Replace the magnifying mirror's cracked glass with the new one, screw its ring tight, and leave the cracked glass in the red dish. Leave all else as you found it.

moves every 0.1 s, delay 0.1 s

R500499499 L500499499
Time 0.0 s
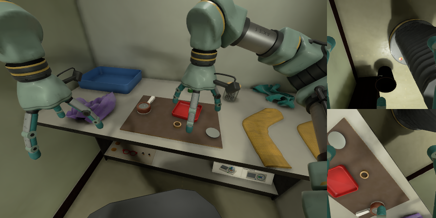C537 R522564330500600500402500481142t500418647i571541647m429541647e587528318 L433564312500600500598500519142t500582647i571459647m429459647e377523274

Rt500508503i497498502m503498502
Rt500537510i482491507m517490507
Rt500569507i462482510m536479510
Rt500590489i452477507m546473507
Rt500576476i457479502m541475502
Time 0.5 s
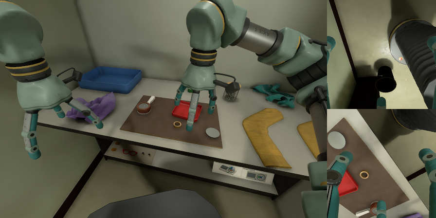C537 R522564330500600500402500481056t500486655i539526657m459523657e587528318 L433565312500600500598500519142t500582647i571459647m429459647e377523274

Rt500544478i474486499m525485499
Ri492496499m507496500
Rt500505496i498499499m502499499
Rt500494504i493494491m505497491
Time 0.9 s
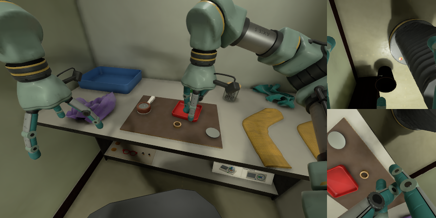C537 R522564330500600500402500481032t500529634i516514656m481510657e587528318 L433565312500600500598500519142t500582647i571459647m429459647e377523274

Rt500480511i496494474m508496474
Rt500477511i503497458m501500459
Rt500482507i506501465m495503465
Rt500485507i503504476m495505476
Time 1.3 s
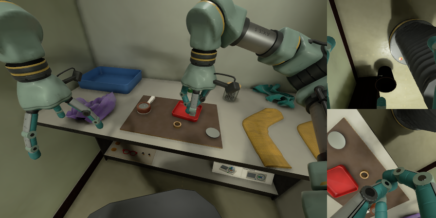C537 R522564330500600500402500481016t500518638i514506626m486505627e587528318 L433565312500600500598500519142t500582647i571459647m429459647e377523274

Rt500490504i502503493m498503491
Rt500494503i503502497m498502497
Rt500495502i502501498m499501498
B503501499
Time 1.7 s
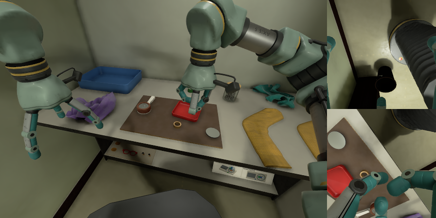C537 R522564330500600500402500481010t500502646i516509610m484509610e587528318 L433565312500600500598500519142t500582647i571459647m429459647e377523274

B512502497
R500499500 L500499500 B524504494
B534506492
B542508490
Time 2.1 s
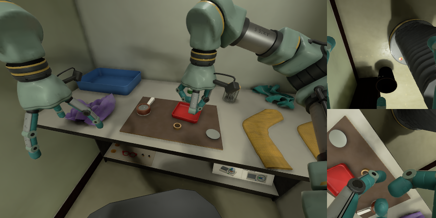C537 R522564332500600500402500481009t500500647i516510609m484509609e586528320 L432564313500600500598500519142t500582647i571459647m429459647e376524276

B547509488
B549509488
B546508489
B540507490
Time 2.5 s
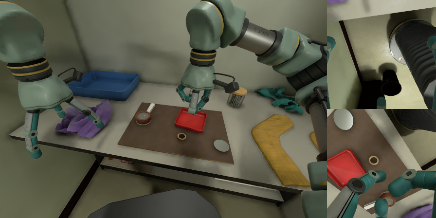C537 R522564330500600500402500481009t500500647i516510609m484509609e587528318 L433565312500600500598500519142t500582647i571459647m429459647e377523273

B531505492
B521503494
B510502497
hold
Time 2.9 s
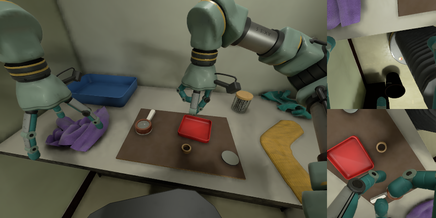C538 R522564330500600500402500481009t500500647i516510609m484509609e588528317 L433565311500600499598500519142t500582647i571459647m429459647e377523272

hold
hold
hold
hold
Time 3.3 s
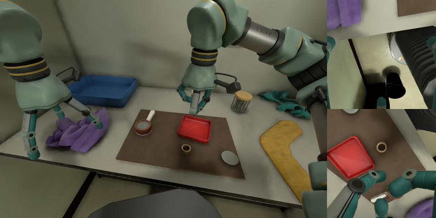C537 R522564330500600500402500481009t500500647i516510609m484509609e587528319 L433564312500600500598500519142t500582647i571459647m429459647e377523274

hold
hold
hold
hold
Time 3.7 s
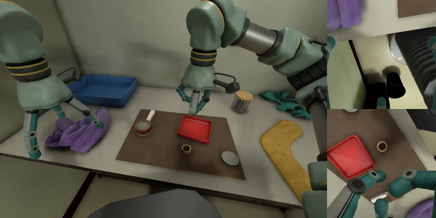C537 R522564330500600500402500481009t500500647i516510609m484509609e587528318 L433564312500600500598500519142t500582647i571459647m429459647e377523274

hold
hold
R495503507505489501500 L505502504500505500500t500492500i493504500m507504500
R490507514510478501500 L511504508500510500500t500488500i489506500m511506500
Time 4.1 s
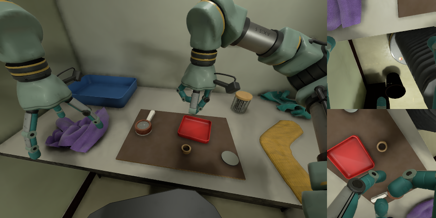C537 R522564331500600500402500481009t500500647i516510609m484509609e587528318 L433564312500600500598500519142t500582647i571459647m429459647e377523274

R486510519513470502500 L516507513500516500500t500489500i490506500m510506500
R486510521514468502500 L519508515500518500500t500492500i491505500m509505500
R486510521515467502500 L520509516500520500500t500494500i490506500m510506500
R486510521515467502500 L521508516501520500500t500495500i490506500m510506500
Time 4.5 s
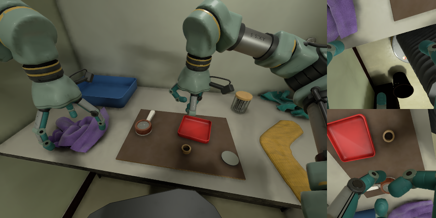C537 R516568339495599516417505445009t500500647i516510609m484509609e586530319 L439568318500600499600500497114t500567647i556468647m444468647e382524280

R486510521515467502500 L520508517501520500500t500494500i497502500m503502500
R486510521515468502500 L520508517501520500500t500493500i497502500m503502500
R486511521515468502500 L520509517500520500500t500501500i495503500m505503500
R485510521515468502500 L520509517500520500500t500489501i479512498m521512498
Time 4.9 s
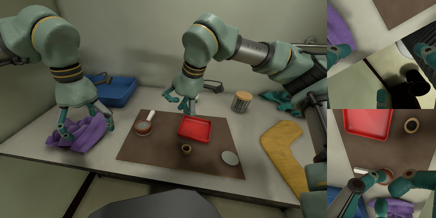C537 R511572347484594529444515419009t500500647i516510609m484509609e588534320 L446571324500600500596500473101t500560647i550471647m450472647e388524286

R485510521514467502500 L521509517500521500500t500497500i500500499m500500499
R486510522514468502500 L521509517500521500500i505497500m495497500
R487510521515468503500 L520509517500520500500t500502499
R488510520515468503500 L520509517501520500500
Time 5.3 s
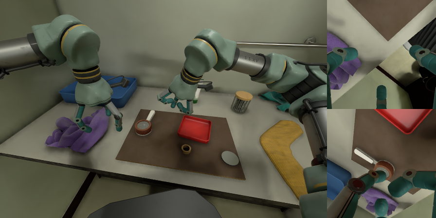C537 R506576355469588535478529407009t500500647i516510609m484509609e591541320 L453574330500600499587500450095t500557647i548473647m452473647e396524291

R489508517515467503500 L520508517501520499500
R491507515515467502500 L520508517501520499500
R492506513515467502500 L520509517500520500500
R493506512515468502500 L519509517500520500500
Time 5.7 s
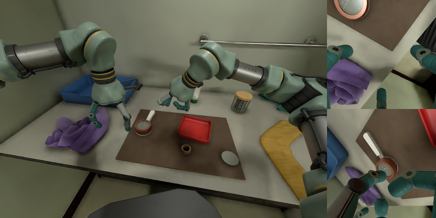C537 R502578360454582535510543410009t500500647i516510609m484509609e594549319 L459577336500600500574500433097t500557647i549472647m451472647e403525296

R493506512515468502500 L520509516500520500500
R491507514515468502500 L520508517501520500500
R488509519515467502500 L520509516501521500500
R484513525515467502500 L519509517501521500500
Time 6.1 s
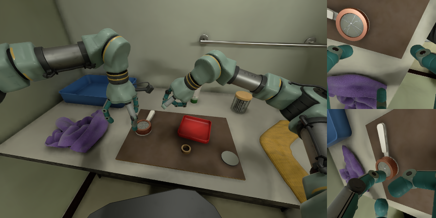C537 R498581366439574526544560433009t500500647i516510609m484509609e595555319 L467581343500600500553500415097t500557647i549472647m451472647e411526300

R481517529515467502500 L519509517500520499500
R479519531515467502500 L519508517500520500500
R478520531515467502500 L519508517500520500500
R479520531515467502500 L519508516501520500500
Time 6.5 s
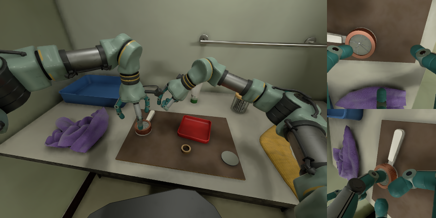C537 R492588377429570512563570465009t500500647i516510609m484509609e585561324 L474585349500600500530500405097t500557647i549472647m451472647e421528303

R480519529515468503500 L517508514501518500500
R483517525515470502500 L515506512500516500500
R488511516511479502500 L510503508500510499500
L505501503
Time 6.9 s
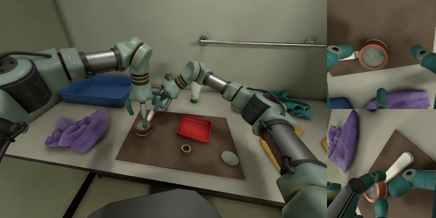C537 R486594385426567498567574497009t500500647i516510609m484509609e568563329 L480587353499600500512500401097t500557647i549472647m451472647e429529305

R498500500503496500500
hold
hold
hold
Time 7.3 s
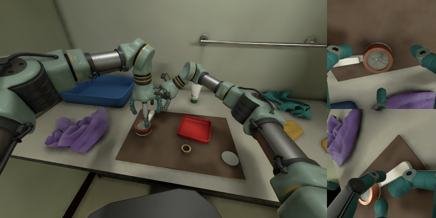C537 R485595386426567496567574504009t500500647i516510609m484509609e567562329 L481588354500600500510500401097t500557647i549472647m451472647e429529306

hold
hold
R499497498 L498498498
R499497497 L498497497
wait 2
